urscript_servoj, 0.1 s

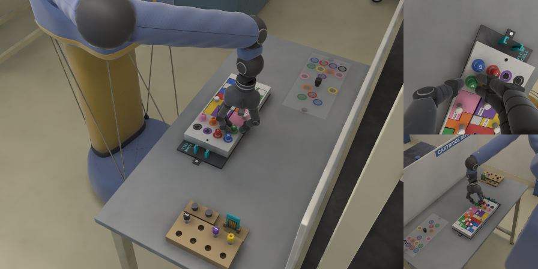R joints 111 26 -120 112 -68 14 -37, 671 -98 912, -8 -4 -100, -86 -50 9, 22, tips 0 -25 177, 15 20 178, -15 21 178. Torso joints 673. Base. Camera 1201 -902 1916, -43 52 -74, 76 65 1
servoj([1.9320, 0.4521, -2.0874, 1.9613, -1.1830, 0.2407, -0.6438])
rq_move(217)
set_thumb([0.000, -0.025, 0.177])
set_index([0.015, 0.020, 0.178])
set_middle([-0.015, 0.021, 0.178])
set_torso([0.673])
set_base([0.000, 0.000, 0.0000])

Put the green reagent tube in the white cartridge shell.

servoj([1.9332, 0.4525, -2.0869, 1.9610, -1.1840, 0.2423, -0.6445])
rq_move(222)
set_thumb([0.000, -0.022, 0.177])
set_middle([-0.015, 0.020, 0.178])
